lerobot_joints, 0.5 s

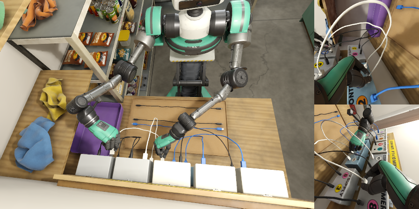R joints 79 25 -5 51 56 -94 -94, 677 -328 374, 61 -6 -79, 12 99 2, 5, tips 15 32 125, 16 60 126, 7 45 63, -10 43 55, -22 42 51. L joints 74 -1 -60 55 56 -43 -58, 674 -138 213, 71 -3 -70, 0 100 -4, 0, tips 16 -39 125, 17 -54 126, 6 -45 63, -10 -43 56, -22 -42 51. Torso joints 297. Base. Camera 771 -41 1034, -40 -16 -90, -9 99 -14
{"right_j1.pos": 79.3, "right_j2.pos": 25.2, "right_j3.pos": -4.8, "right_j4.pos": 51.5, "right_j5.pos": 56.3, "right_j6.pos": -93.6, "right_j7.pos": -94.4, "right_grip.pos": 6, "right_thumb_x.pos": 15.1, "right_thumb_y.pos": 32.1, "right_thumb_z.pos": 125.0, "right_index_x.pos": 15.5, "right_index_y.pos": 59.8, "right_index_z.pos": 125.8, "right_middle_x.pos": 6.8, "right_middle_y.pos": 45.2, "right_middle_z.pos": 63.1, "right_ring_x.pos": -9.9, "right_ring_y.pos": 42.9, "right_ring_z.pos": 55.5, "right_little_x.pos": -21.7, "right_little_y.pos": 42.0, "right_little_z.pos": 50.6, "left_j1.pos": 73.6, "left_j2.pos": -0.5, "left_j3.pos": -60.1, "left_j4.pos": 55.3, "left_j5.pos": 56.4, "left_j6.pos": -43.3, "left_j7.pos": -58.0, "left_grip.pos": 0, "left_thumb_x.pos": 16.0, "left_thumb_y.pos": -39.2, "left_thumb_z.pos": 125.0, "left_index_x.pos": 17.0, "left_index_y.pos": -54.1, "left_index_z.pos": 126.2, "left_middle_x.pos": 6.4, "left_middle_y.pos": -45.5, "left_middle_z.pos": 62.6, "left_ring_x.pos": -9.9, "left_ring_y.pos": -43.1, "left_ring_z.pos": 55.6, "left_little_x.pos": -21.7, "left_little_y.pos": -41.8, "left_little_z.pos": 50.9, "t1.pos": 297.3, "forward.pos": 0.0, "left.pos": 0.0, "turn_left.pos": 0.0}

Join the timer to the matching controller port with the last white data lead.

{"right_j1.pos": 79.8, "right_j2.pos": 25.0, "right_j3.pos": -5.0, "right_j4.pos": 50.3, "right_j5.pos": 56.1, "right_j6.pos": -93.2, "right_j7.pos": -94.9, "right_grip.pos": 0, "right_thumb_x.pos": 16.1, "right_thumb_y.pos": 42.1, "right_thumb_z.pos": 122.0, "right_index_x.pos": 16.9, "right_index_y.pos": 50.2, "right_index_z.pos": 122.8, "right_middle_x.pos": 6.6, "right_middle_y.pos": 45.2, "right_middle_z.pos": 62.8, "right_ring_x.pos": -10.2, "right_ring_y.pos": 42.2, "right_ring_z.pos": 56.0, "right_little_x.pos": -21.0, "right_little_y.pos": 41.2, "right_little_z.pos": 51.2, "left_j1.pos": 74.1, "left_j2.pos": -1.4, "left_j3.pos": -59.7, "left_j4.pos": 52.1, "left_j5.pos": 57.3, "left_j6.pos": -42.1, "left_j7.pos": -60.4, "left_grip.pos": 0, "left_thumb_x.pos": 16.9, "left_thumb_y.pos": -60.4, "left_thumb_z.pos": 116.8, "left_index_x.pos": 20.1, "left_index_y.pos": -32.5, "left_index_z.pos": 117.0, "left_middle_x.pos": 6.4, "left_middle_y.pos": -44.7, "left_middle_z.pos": 63.4, "left_ring_x.pos": -10.0, "left_ring_y.pos": -43.4, "left_ring_z.pos": 55.4, "left_little_x.pos": -21.3, "left_little_y.pos": -41.7, "left_little_z.pos": 50.9, "t1.pos": 297.2, "forward.pos": 0.0, "left.pos": 0.0, "turn_left.pos": 0.0}
